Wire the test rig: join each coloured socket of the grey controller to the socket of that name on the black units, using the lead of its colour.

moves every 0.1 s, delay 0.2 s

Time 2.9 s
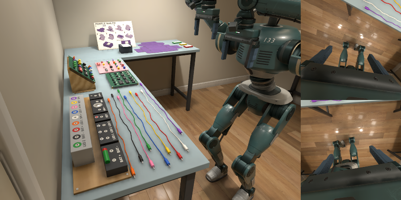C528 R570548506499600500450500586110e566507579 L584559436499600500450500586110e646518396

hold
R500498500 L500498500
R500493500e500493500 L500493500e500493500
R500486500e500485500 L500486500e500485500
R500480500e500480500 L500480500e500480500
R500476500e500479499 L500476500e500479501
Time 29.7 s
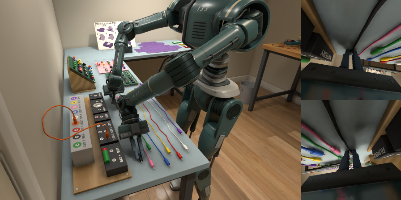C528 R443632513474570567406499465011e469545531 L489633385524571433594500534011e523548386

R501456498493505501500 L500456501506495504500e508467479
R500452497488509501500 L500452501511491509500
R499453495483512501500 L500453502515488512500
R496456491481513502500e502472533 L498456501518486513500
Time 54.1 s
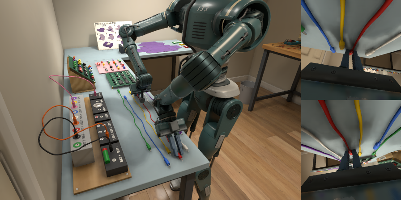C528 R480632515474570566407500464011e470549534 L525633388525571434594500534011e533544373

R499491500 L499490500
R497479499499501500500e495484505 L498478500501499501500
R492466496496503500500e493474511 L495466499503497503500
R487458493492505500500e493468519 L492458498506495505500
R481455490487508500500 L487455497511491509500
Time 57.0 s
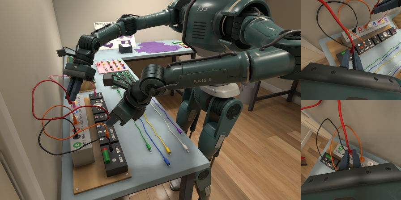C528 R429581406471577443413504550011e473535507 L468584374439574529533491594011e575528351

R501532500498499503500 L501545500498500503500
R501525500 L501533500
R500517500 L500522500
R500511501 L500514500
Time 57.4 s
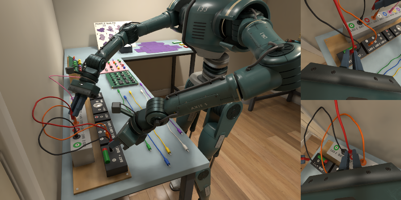C528 R429598404465571438413500549011e475544507 L467608374433571524534499594011e571534352

R500506501 L500509499
R501503500 L500505500
R501502500 L500502500
hold
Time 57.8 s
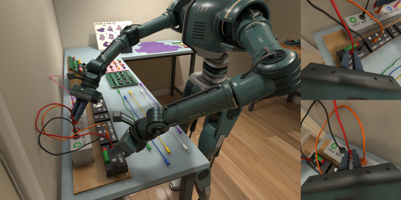C528 R428602404465571438413500549011e476547506 L467613374434571524534499594011e569538353

hold
hold
R501502499 L500502500
R501505499 L500505500
R501507499 L500506500
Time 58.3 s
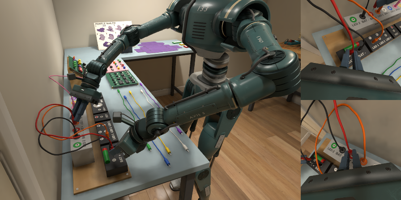C528 R429603404465571438413500549011e476547506 L467614374434571524534499594011e569538353

R501507500 L500506500
R500506500 L500505500
R500505500 L500505500
R500505500 L500505499
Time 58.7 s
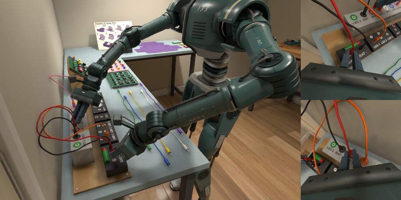C528 R429605404465571438413500549011e477549505 L467616374434571524534499594011e569540354

R500506501 L500505499
R500509500 L500508500
R501511500 L500511500
R502514502502500499500 L502514499499500498500
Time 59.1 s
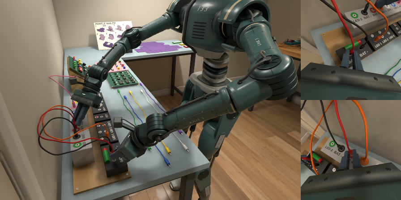C528 R429607404465570438413500549011e478550505 L467618374434571524534499594011e568541354

R503518503504500498500e505502494 L503517499498500496500
R503520504505500497500 L504520498
R503520505505500496500 L505519498499500495500
R503521505 L505520498
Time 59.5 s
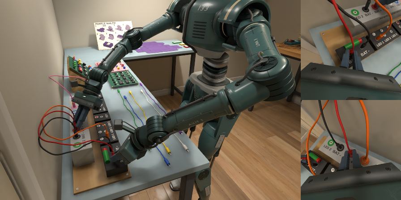C528 R429609404465570438413499549011e479551503 L467620374433571523533501594011e567542354

R503520505 L505519498
R502514503504500498500 L503513498500500496500
R501508502503500499500 L502507499501501498500
R501504501502500499500 L501503500
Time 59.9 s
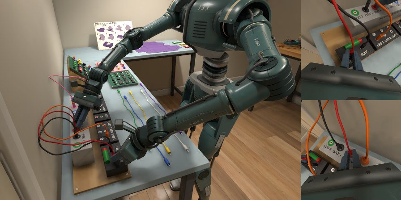C528 R429609404465570438413500549011e479551503 L467620374433571523533501594011e567542355

R500501500501500499500 L500501500500500499500
L500500500
hold
hold
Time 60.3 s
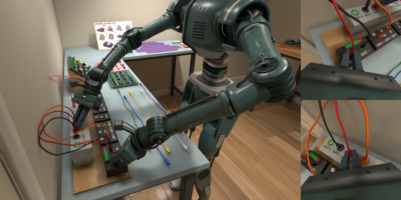C528 R429610404465570438413500549011e478551504 L467620374433570524534500594011e568543354

R501501500500501500511 L500500500500500500511
hold
R500500500
hold
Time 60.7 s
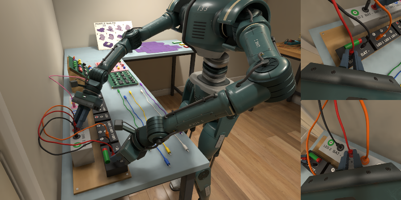C528 R429610404465570438413500550019e478550504 L467620374433571524534500594018e568542354

R500494501 L501498500
R502486503 L503495499
R502474505 L507491498
R502462505501499500500e486476513 L509486497499501499500
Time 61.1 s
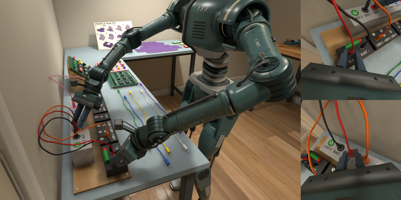C528 R429608404465570438413500550022e478550504 L468620374433571524534500594022e568542354

R501453504505497499500 L510482496497502496500e507481495
R501448504511495499500 L510480496493504492500
R503453508514494499500 L510481496491506490500
R506464514514494499500 L509484497491506490500
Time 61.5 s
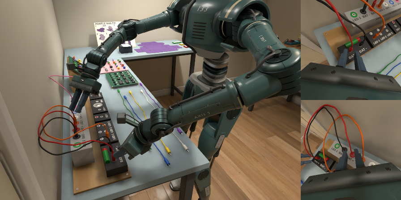C528 R430591407467574442412498547022e473541509 L472613372437574523536502593022e572537353

R508479525514494499500 L511488500490506489500
R511492535516493499500 L515491502488507488500
R515505544519492499506e493486519 L519494504487508486506
R517514550522490498500e494489520 L522496505486509484500
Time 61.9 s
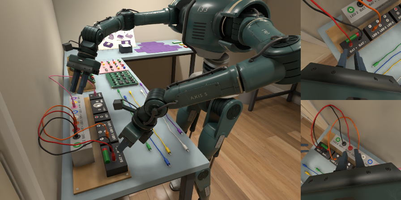C528 R433578415472585456408489537022e471529510 L476607372451586515545510589022e572530352

R518518553523489498500e495492518 L524499506485510483500e492493501
R519521554523490498500e496494516 L525501507484510483500e485493502
R519521554524490499500 L525503508484509483500e480492503
R518520554524490499500 L524502508484510483500
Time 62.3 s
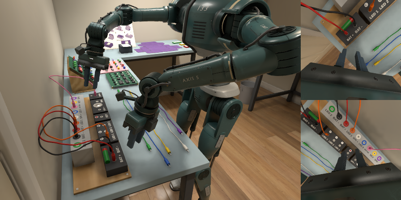C528 R441583437479596482403482519028e468524519 L486606374473596500559516579028e569526352

R518521553524490498500 L524504508484510482500
R519522553524490498500 L523504508484510482500
R519521553524489499500 L523504508484509483500
R519520553524489499500 L523505508484509483500e468498514
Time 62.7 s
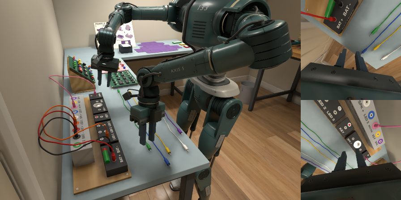C528 R449591460481597514402482498028e467522525 L497607377497597478574517565028e560523354

R519521553524490498500e500502501 L522508507484510483500
R518521553524490498500e499504501 L520510506484510483500
R518522551523490499500e500509499 L519513504485509483500
R517527550522491499500 L516517503486509484500
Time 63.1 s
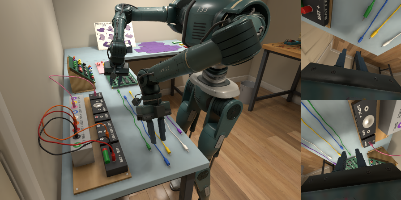C528 R457600483479587544403488477028e467523528 L506610381515587454586511550028e546523360

R514530542518493499500 L512519501489507487500
R508528530511495499500 L507516500493504493500
R504525519 L504513499497502497500
R501521511501500500500 L502510498
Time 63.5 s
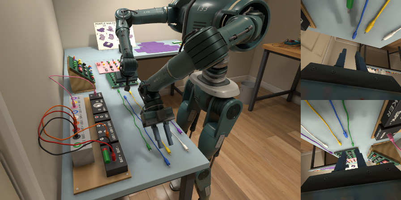C528 R464612502474572564407499463028e467529527 L513617381526572436592501538028e533529369

R500516506 L501507498
R499510502 L501505499500500500500
R500505501
hold
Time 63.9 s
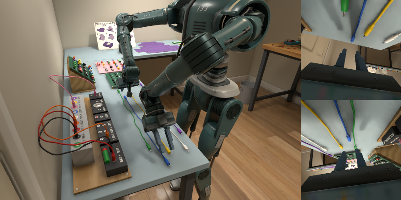C528 R464620507474571566407500463028e467534528 L513621381526571434593500537028e532532371

hold
hold
R500506500500499500494 L499507499500500500494
R501512501 L498513499e501512501
R501516501 L499515500e504518500
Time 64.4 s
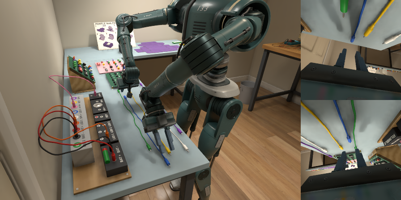C528 R464620507474571566407500463028e468535528 L514621381526571434593500537028e532533371

R501515500 L500514499e503516501
R501513500 L500509499
R501511500 L500504500
R500509500 L500505501
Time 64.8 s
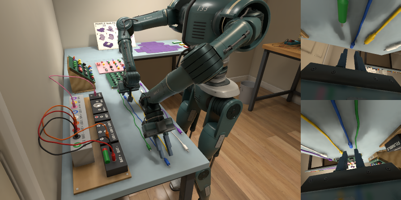C528 R465627507473571565408500462022e468539527 L513628380526571434593500537022e532539371

R500507500 L500509500
R501504500 L500510500
R502502501 L500508500
R502504501 L500507500
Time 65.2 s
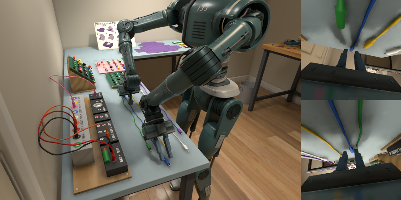C528 R465631507473571565408500462022e469542526 L513631380526571434593500537022e532541372

R501506501 L500506500
R500504500 L500504500
hold
hold
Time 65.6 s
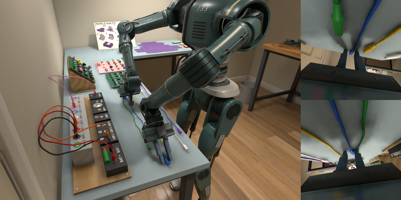C528 R465632507473571565408500462022e470543526 L513633380526570434593500537022e532543373

R500502500500500500478 L500502500501500499478
hold
hold
hold
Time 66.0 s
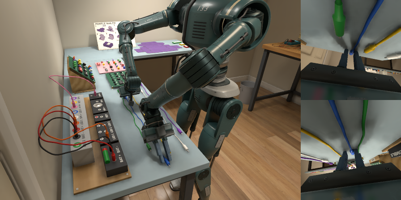C528 R465632507473570566408500462017e470544526 L512633380526570434593500537013e532543373

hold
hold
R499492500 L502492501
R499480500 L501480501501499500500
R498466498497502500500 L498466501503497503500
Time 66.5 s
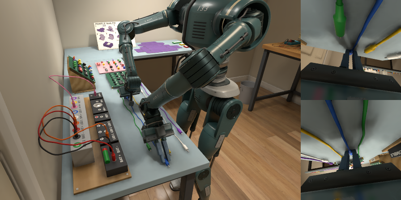C528 R465632507473570566408500462011e470544525 L513633380526570434593500537011e532543373

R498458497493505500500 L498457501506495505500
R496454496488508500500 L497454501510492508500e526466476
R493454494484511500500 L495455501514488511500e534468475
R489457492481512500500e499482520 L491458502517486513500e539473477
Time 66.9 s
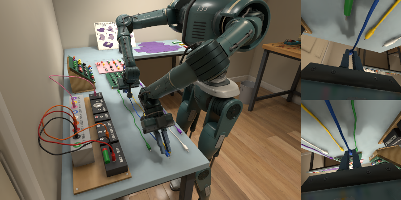C528 R465622507474573563407498464011e467535531 L513623381526574438592501540011e536534367

R485461489481512500500e503476536 L488461502517486514500e538480482
R481465487480512500500e505480533 L484465503517487514500e534485486
R478467484480512500500e506485528 L480468505517487514500
R475471479481512500500e505489520 L477472507517487514500
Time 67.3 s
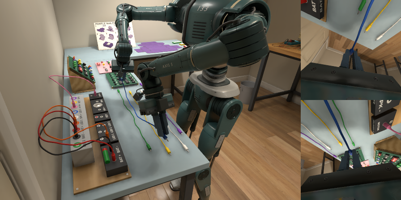C528 R462603504482586548402491480011e467522547 L510603381521589460583506556011e552522357

R474474475481512500500 L474475509517487513500
R473477472480513500500 L471477512517486514500
R473481470480513500500 L469481516517486514500
R473484467481512501500 L467484519518487514500
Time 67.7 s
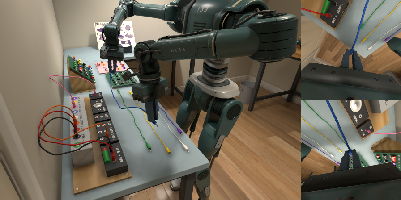C528 R451588494489598519401488504011e469517556 L499588385504600491567504574011e562519354

R473487463481512501500 L465487521518487514500e499503500
R474490461480512500500 L464490524517486514500e495504501
R475493459480512500500 L462492527517486514500e494506501
R477497458480512501500 L462495530517487515500e492508502
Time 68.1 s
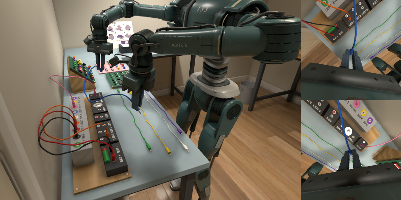C528 R439580480489599492404492525011e469518555 L485581393483597517551494586011e563520353

R478498456480512501500 L461498532516487515500
R478500452481510503500 L459500535512489515500
R478502449482508505500 L457501538507492514500
R481504452486505507500e498510472 L460503537500496512500
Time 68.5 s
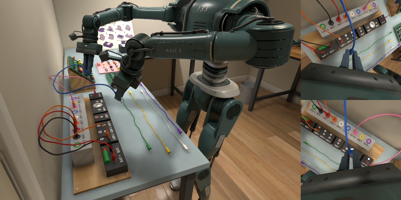C528 R430578464486594468409500541011e468523549 L471578404462586532538482591011e559524354

R484506459489501508500 L466507533494499510500
R490512470492500508500 L476516524492500508500
R495521481493500507500 L486529515492500507500
R498532490494499507500 L493544506493500507500e489523509
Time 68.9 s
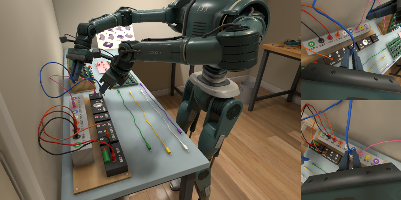C528 R420578444475583449413505550011e467528538 L454578419443575534532482593011e546527361

R499539496494499507500 L497553501493500506500e495528507
R500537499495500505500 L500551500495500504500e498531507
R501531501 L501543500497500503500e499528507
R501523500 L501532500
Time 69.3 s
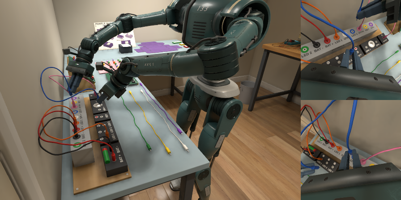C528 R417591436467573440413500549011e467537536 L448596425435572525533497594011e540536365

R500516500 L501523499500500500500
R500510500 L500514499
R500506501 L500509500
R501503500
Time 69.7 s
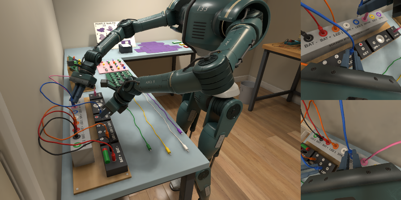C528 R417601436465571438413500549011e469543535 L448611425433571524533500594011e540545368

R500501500 L500502501
hold
R500500500 L500500500
hold
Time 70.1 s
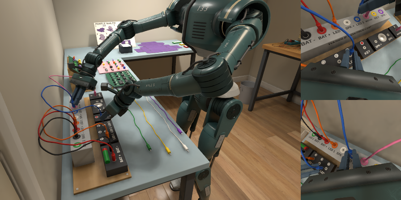C528 R417603436465571439413500549011e469544535 L448614425433571524533500594011e540547368

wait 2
R500503501 L501502501501500504500
R499505501 L501504502502500508500
R499506500 L502506502502500507500
R500505500 L501505501502500504500
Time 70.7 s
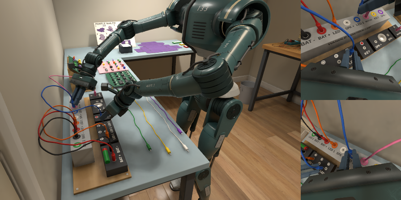C528 R417604436465571439413500549011e469544535 L448614425432569524533500594011e540548368

R500505501 L500505501501500502500
R500505501 L500505500
R500505500 L500505500
R500506499 L500505500
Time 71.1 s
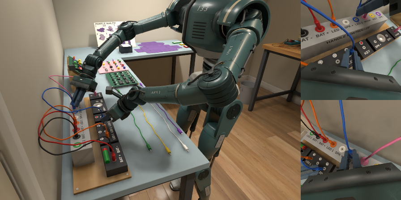C528 R417606436465571439413500549011e469545534 L449616425427564526533500594011e544554368

R500508500 L500507500
R501511500 L500510500
R501516502502500499500 L501515499499500498500
R502518503504500498500 L503519499499500496500
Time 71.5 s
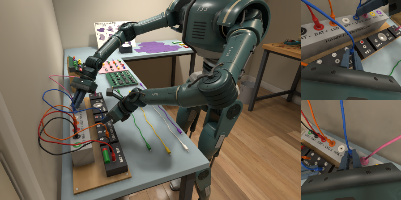C528 R417608436465570438413500549011e470547534 L449618426427563526534500594011e544555369

R503521504505500497500 L504520498499500495500
R503522505 L505522498499499494500
R503520505505500496500 L505521498
R503519505 L504517498
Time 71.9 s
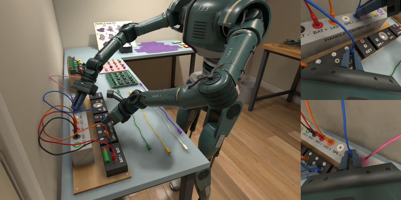C528 R417610436464570439413499549011e470548533 L449620426427563526534500594011e544557369

R502513503504500497500 L503512499499500496500
R501507502502500499500e499497500 L501506499499500498500
R501503501501500499500 L500502500500500499500
R500501500 L499499500
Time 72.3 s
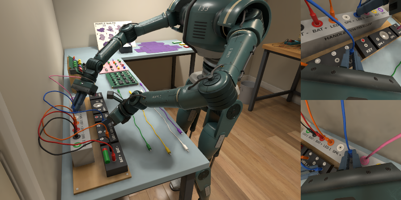C528 R417610436465570438413499549011e470548533 L449621426427563526533500594011e544557370

R500500500500500500500 L499498500500500500500
hold
hold
R500500500500500500511 L499498500500500500511
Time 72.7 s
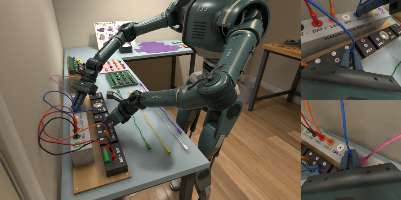C528 R417610436465571438413500549011e470547533 L449621426427563526533500594011e545557369

hold
hold
L501502500
R501499500 L501501500
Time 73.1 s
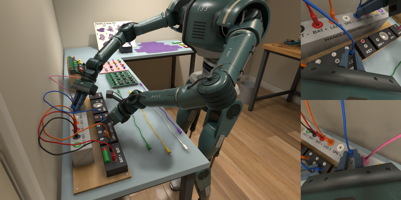C528 R417610436465570438413500549022e470547533 L448620426427563526534500594020e544556369

R502491502 L504496499
R502480505 L508490497
R502466505501499500500 L511482496499500499500
R501456504503498499500 L513477496498501498500e504477487
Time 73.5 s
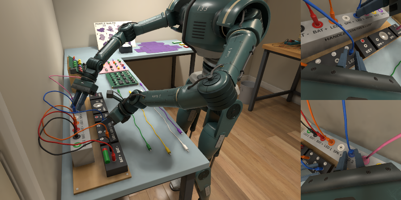C528 R417609437465570438413500549022e470547534 L449619425427563526533500594022e545556369

R501450504508496499500 L515475494494504494500e498465487
R502450505514495499500 L517476492490506489500e493458490
R506458509515494499500 L519483492489506488500e492460494
R511471516515493499500 L521492492489506488500e495468496
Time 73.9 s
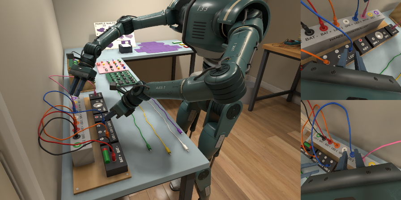C528 R418591439467574442412497547022e467537538 L455610423430567524536503593022e547547364

R516487527516493498500 L524497491488507487500e498475497
R521499534517493498506 L526498489487508486506e497477499
R525510540520492499500e501486515 L529500487486508484500e498487500
R527516543522491499500e501488512 L532501487484509482500e493481502
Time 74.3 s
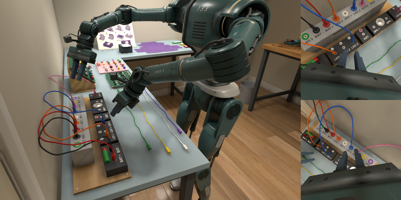C528 R423578446473587458407489536022e467524539 L464605419446582517545512588022e544533362

R527519544523490498500e502491511 L533503487483510482500e488478505
R528520545523490498500e501494508 L531502487483510482500e487480508
R528520545523490498500e501495506 L532503487483509482500
R528520544523490498500e501495504 L532503486483509482500
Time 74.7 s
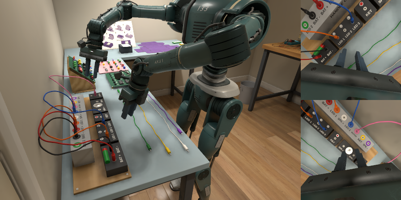C528 R435584465479596484403482519028e467519545 L477606414468595502560519578028e542524362

R528521543523491498500 L531503486483509482500
R528520543523491498500 L530502487483510483500
R529520543523490498500 L531503488483510483500
R529520543523490498500 L531504487483509482500
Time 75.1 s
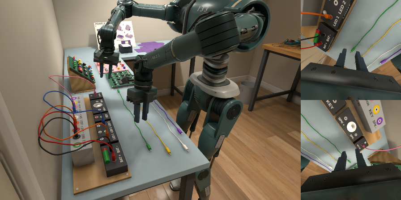C528 R447592484482597514402482499028e468518547 L491607408493598479575519564028e537520367

R528520543523491499500e499503491 L530505487483509482500
R527521543523491499500 L529508487484509483500e485514513
R526523542522491498500 L528513488484509483500e485521513
R525527540520491498500 L524517488485508484500
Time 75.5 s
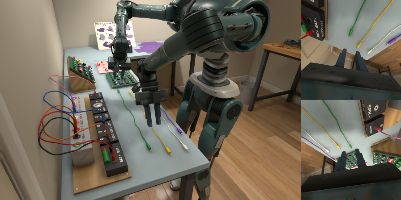C528 R459601503480588544403488479028e467519545 L504609402512588455587512548028e530520373

R518529532514494499500 L517519490489506489500
R510528522508497499500 L510518493494503494500
R505524513 L506516495
R501519507501500500500 L502512497
